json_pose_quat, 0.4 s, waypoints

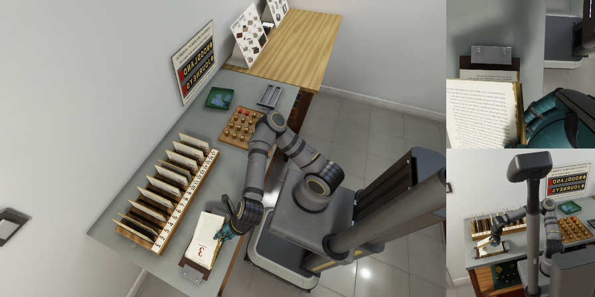R 325 321 130, 60 58 -55, -39 -38 -84, 10, tips 11 29 103, 17 52 104, 3 51 105. Base. Camera 208 465 887, 28 -52 -81, -90 -43 -4
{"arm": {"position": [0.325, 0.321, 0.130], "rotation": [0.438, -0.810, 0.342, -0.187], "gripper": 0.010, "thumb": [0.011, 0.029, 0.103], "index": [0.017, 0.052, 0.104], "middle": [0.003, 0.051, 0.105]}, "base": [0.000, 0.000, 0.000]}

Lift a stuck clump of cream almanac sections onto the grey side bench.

{"arm": {"position": [0.325, 0.320, 0.130], "rotation": [0.439, -0.810, 0.341, -0.188], "gripper": 0.000, "thumb": [0.011, 0.048, 0.095], "index": [0.017, 0.042, 0.101], "middle": [0.004, 0.043, 0.102]}, "base": [-0.001, -0.017, 0.000]}
